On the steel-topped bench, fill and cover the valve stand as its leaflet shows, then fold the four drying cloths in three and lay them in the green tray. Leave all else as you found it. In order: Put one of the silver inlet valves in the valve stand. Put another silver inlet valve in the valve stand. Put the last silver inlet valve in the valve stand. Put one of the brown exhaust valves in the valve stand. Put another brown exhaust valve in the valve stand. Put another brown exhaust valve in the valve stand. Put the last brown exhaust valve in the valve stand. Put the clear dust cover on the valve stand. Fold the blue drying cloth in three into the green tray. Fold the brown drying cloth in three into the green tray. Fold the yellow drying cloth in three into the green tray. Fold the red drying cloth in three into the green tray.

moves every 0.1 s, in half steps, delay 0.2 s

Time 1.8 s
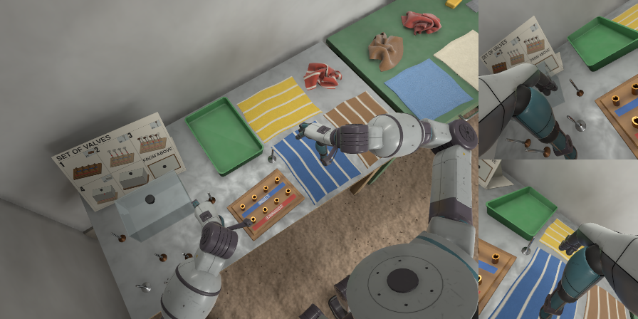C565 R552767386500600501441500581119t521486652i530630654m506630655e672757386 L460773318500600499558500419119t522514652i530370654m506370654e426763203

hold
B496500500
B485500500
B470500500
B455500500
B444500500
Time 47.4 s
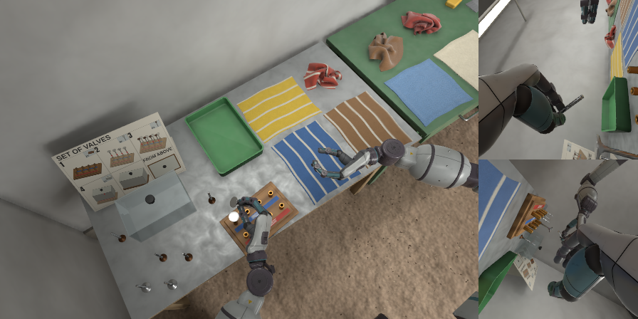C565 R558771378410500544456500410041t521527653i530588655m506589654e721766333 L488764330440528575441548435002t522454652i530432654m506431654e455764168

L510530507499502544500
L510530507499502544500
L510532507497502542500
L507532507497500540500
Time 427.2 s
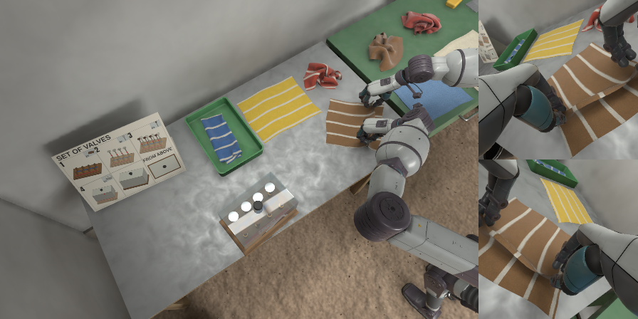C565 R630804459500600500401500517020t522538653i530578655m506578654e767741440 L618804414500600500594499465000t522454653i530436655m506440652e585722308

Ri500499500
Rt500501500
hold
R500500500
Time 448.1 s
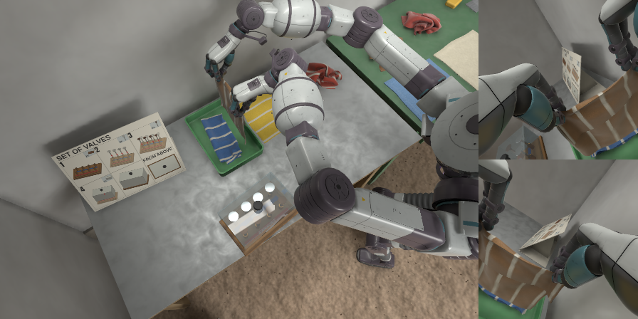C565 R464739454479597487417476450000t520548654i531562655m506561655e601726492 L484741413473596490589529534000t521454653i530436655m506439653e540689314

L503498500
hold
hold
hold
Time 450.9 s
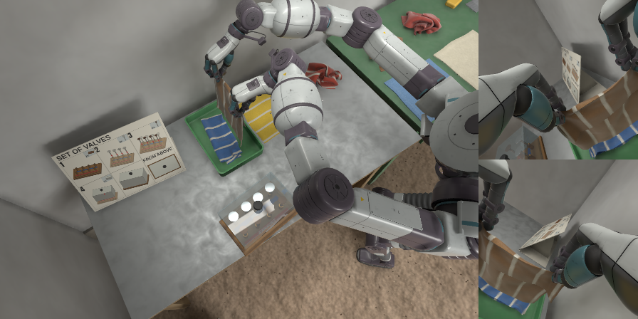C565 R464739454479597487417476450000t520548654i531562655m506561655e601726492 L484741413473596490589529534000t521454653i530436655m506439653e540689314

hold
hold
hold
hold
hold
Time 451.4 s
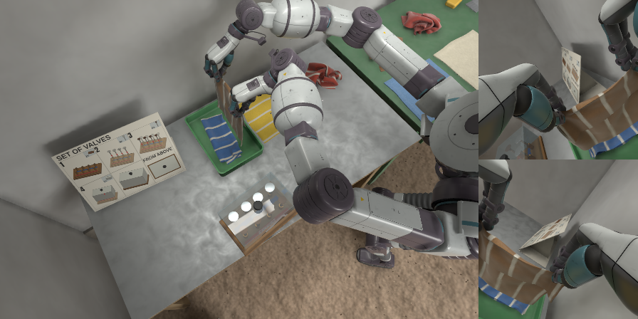C565 R464739454479597487417476450000t520548654i531562655m506561655e601726492 L484741413473596490589529534000t521454653i530436655m506439653e540689314

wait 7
R501504501 L500504500
R501508501 L501506501
R503512503 L503512503
R504516504 L504516504
R506520508 L506520503
R506524508 L507522504
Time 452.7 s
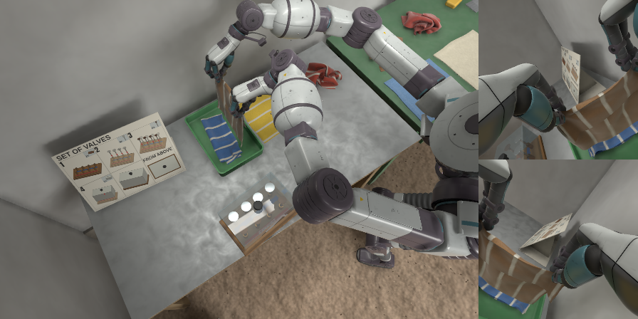C565 R464741454479597487417476450000t520548654i531562655m506561655e602727493 L484743413473596490589529534000t521454653i530436655m506439653e539690314

R506526508 L506526506
R507526507500498500500 L506528506
R507526507 L506526506500498500500
R506526506 L507524504e500504508
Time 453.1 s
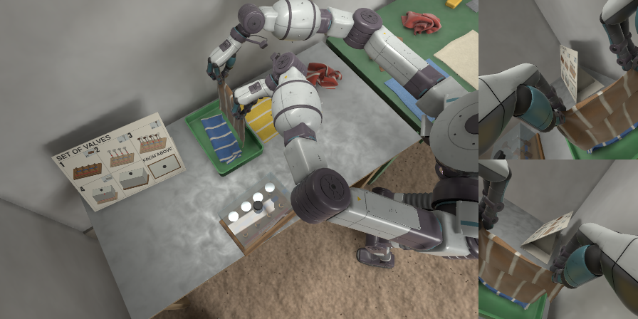C565 R465746456479597487417476449000t520548654i531562655m506561655e603730495 L486748414473596490589529534000t521454653i530436655m506439653e538693315

R504526507 L507524504
R504524507e510506507 L506524503
R503524506 L501526501
R500526500 L497526500
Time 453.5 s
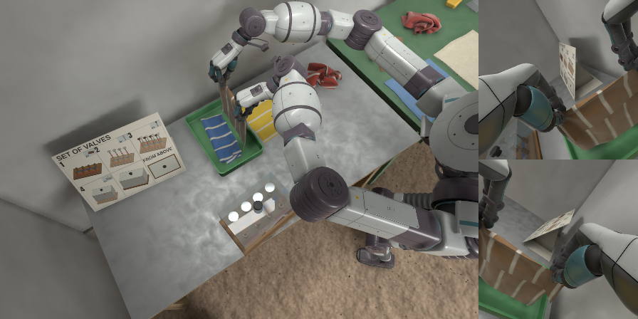C565 R466751457479597487417476449000t520548654i531562655m506561655e605733496 L487753415473596489589529535000t521454653i530436655m506439653e538694316

R496526496 L494526497
R490524493 L492524494
R486518492 L487518490
R483512489 L483512489
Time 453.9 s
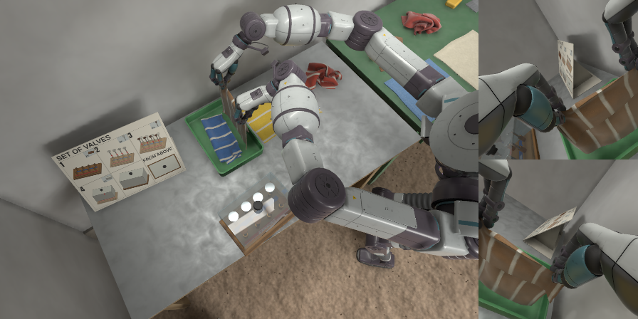C565 R466756457480597487417476449000t520548654i531562655m506561655e605735496 L486758415473596489589529535000t521454653i530436655m506439653e537697316

R480506486 L480506486
R479506484 L477506486
R476506484 L476506484e499498490
R477508486501500501500 L476508484e499498490
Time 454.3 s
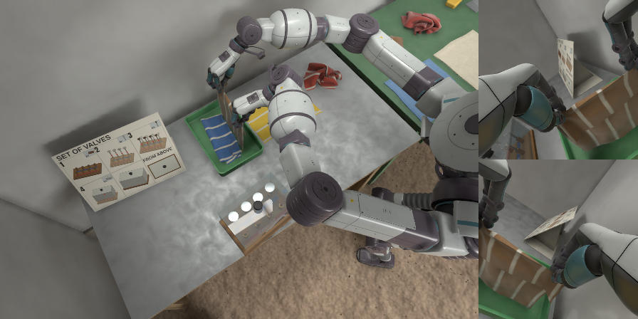C565 R462758454480597487418476449000t520548654i531562655m506561655e601735493 L482760412473596489589529535000t521454653i530436655m506439653e536699314

R479508487 L477506486e497502489
R480510486 L480508486
R479510487 L479510487
R477510486 L477510486
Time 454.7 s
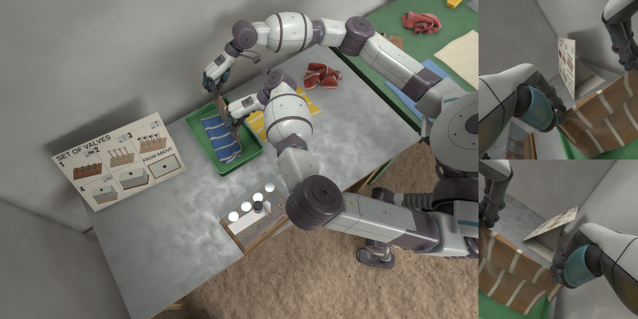C565 R457759451479597487418476449000t520548654i531562655m506561655e597736490 L478762409473596489589529535000t521454653i530436655m506439653e535699312

R479510487 L479510487
R482510490 L483508489
R486508492 L487506493
R490504493 L490504493
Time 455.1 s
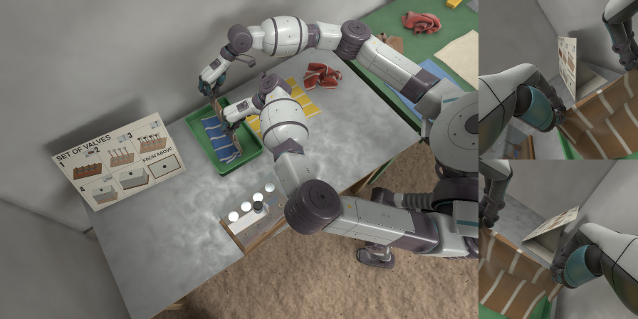C565 R453762449479597487418476449000t520548654i531562655m506561655e594737487 L474764407474596489589529535000t521454653i530436655m506439653e534701310

R493504496 L492504494
R494502497
L497502500
hold
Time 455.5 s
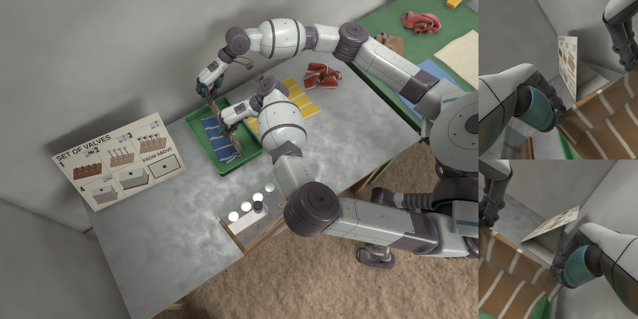C565 R451763448479597487418476449000t520548654i531562655m506561655e592737485 L472764406473596489589529535000t521454653i530436655m506439653e534702309

hold
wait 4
R499504499 L497502497
R496506496 L496506496
R490510493 L490510493
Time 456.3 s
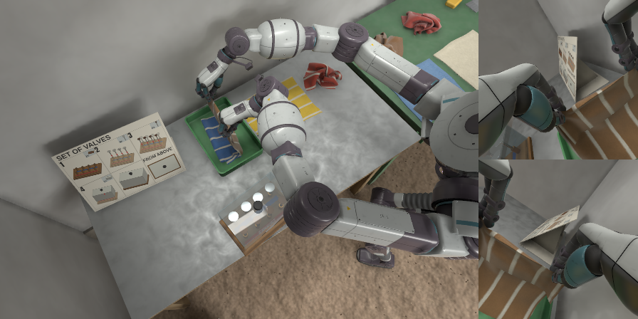C565 R451762448479597487418476449000t520548654i531562655m506561655e592737485 L472765406473596489589529535000t521454653i530436655m506439653e534702309

R486512492e486496489 L489512492
R484516490 L484516490499500501500
R483516489 L483518489e499504496
R483520489500500500500 L482520487e497506497
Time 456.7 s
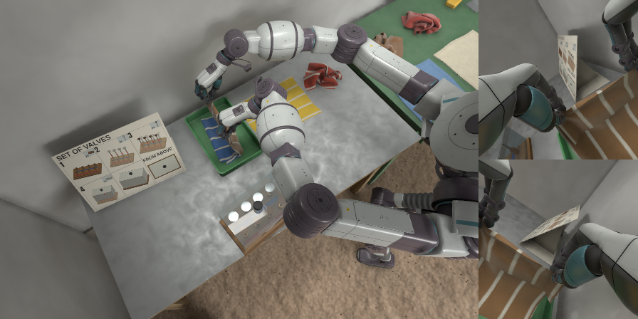C565 R449765446479597487418476449000t520548654i531562655m506561655e590737483 L470766404473596489589529535000t521454653i530436655m506439653e533704308

R482520490 L480518486e497506492
R480520489 L482520487
R482522487 L482520490
R484524490 L483522492
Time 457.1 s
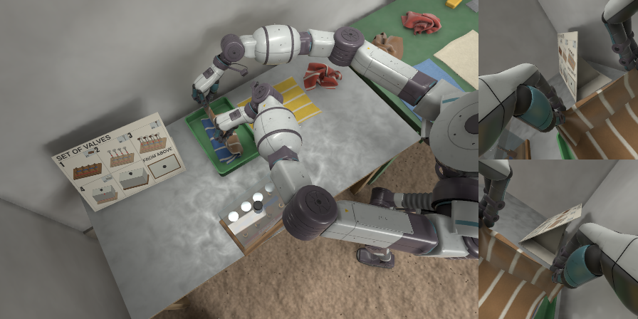C565 R446768444479597487418476449000t520548654i531562655m506561655e586739480 L466771402473596489589530535000t521454653i530436655m506439653e532705307

R484524490 L483524492
R483524492 L484524490
R482522490 L483522489
R483522489 L483522489
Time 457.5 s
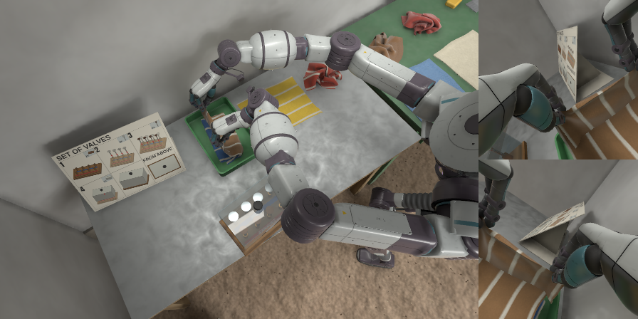C565 R442773442480597487418476449000t520548654i531562655m506561655e583742477 L463775400473596489589529535000t521454653i530436655m506439653e531708306

R483522489 L483522489
R484524490 L484522490e497508500
R484522490 L483522492
R487522493 L487522493
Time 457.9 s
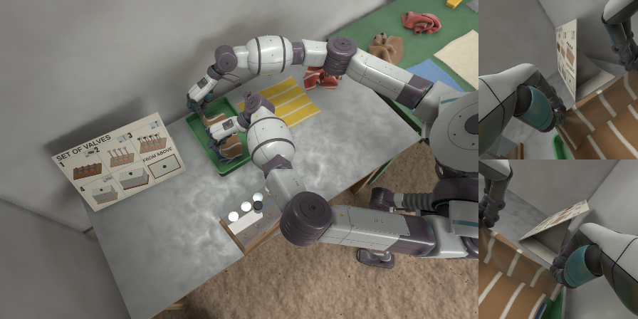C565 R439777440480597487418476449000t520548654i531562655m506561655e580744473 L459780398473596489589530535000t521454653i530436655m506439653e531711305

R493520496 L490522493
R494518497 L496518496
R497514497 L497514497
R499512499 L500510500
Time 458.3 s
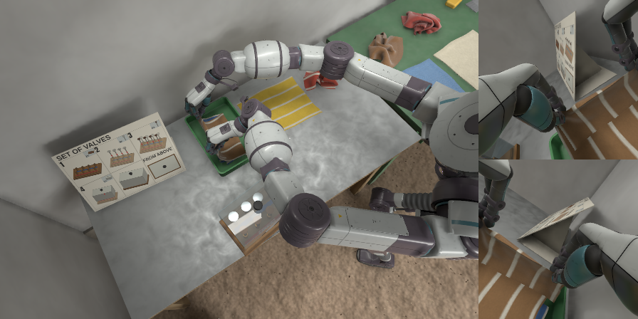C565 R436782439479597487418476449000t520548654i531562655m506561655e579746471 L457784396473596489589529535000t521454653i530436655m506439653e530713304

R500510500 L499508499
hold
L500502500
hold
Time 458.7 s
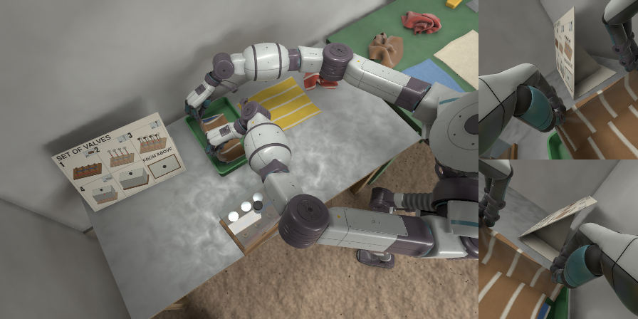C565 R436784438479597487418476449000t520548654i531562655m506561655e579747470 L457786396473596489589530535000t521454653i530436655m506439653e530714304

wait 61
R503500500 L504500501
R508500503e509492511 L507502504
R514502506 L513502507
R517500508 L517502508
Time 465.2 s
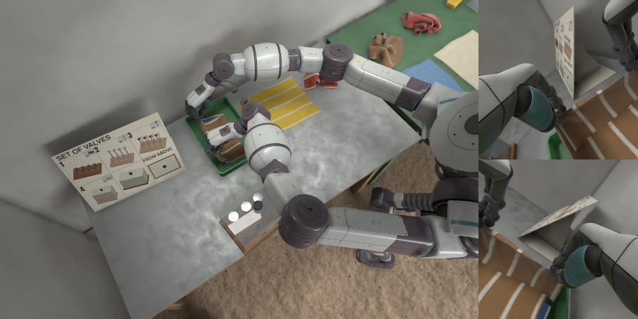C565 R436784438479597487418476449000t520548654i531562655m506561655e579747471 L457786396473596489589530535000t521454653i530436655m506439653e530714304

R521504510 L521502510499498499500
R524504513 L524504513
R527506513499500499500 L525506514e503494511
R527508513 L527510513e501498510
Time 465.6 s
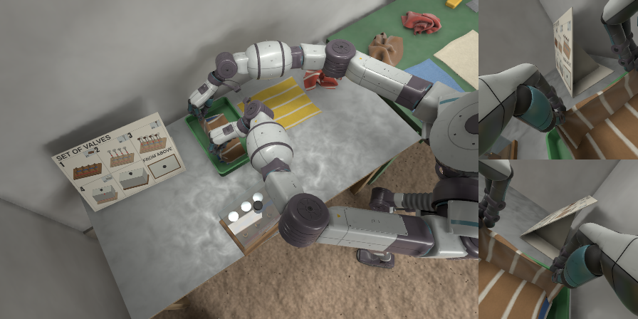C565 R440784440479597487418476449000t520548654i531562655m506561655e583747476 L461786398473596488589529535000t521454653i530436655m506439653e530714306

R524510510 L524512510e501498510
R523516508 L523518508
R520518508 L520518508
R520522511 L521522510
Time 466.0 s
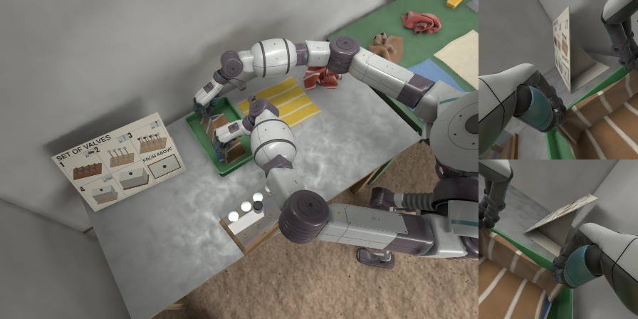C565 R445786442480597487417476449000t520548654i531562655m506561655e588748481 L466789400473596488589529535000t521454653i530436655m506439653e530714308

R520520508 L520520511
R521522510 L520522508501500499500
R523522508501500499500 L520520508
R520520508503502497500 L521520507
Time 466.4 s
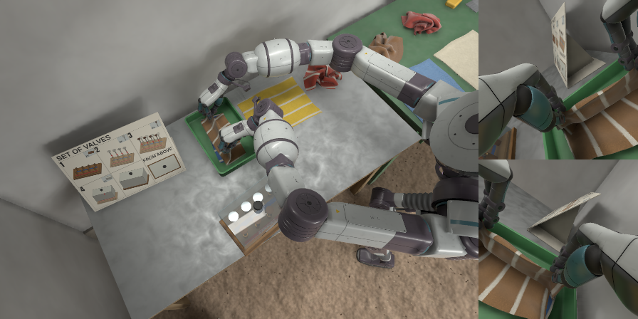C565 R449790444480597487417476449000t520548654i531562655m506561655e592750485 L470793402473596488589529535000t521454653i530436655m506439653e530716309

R520518508501502496500 L521520510500502497500
R521518510501502496500 L521522510
R520520508501502496500 L521520510501502496500e499506507
R520520508501504496500 L521520510e500504508
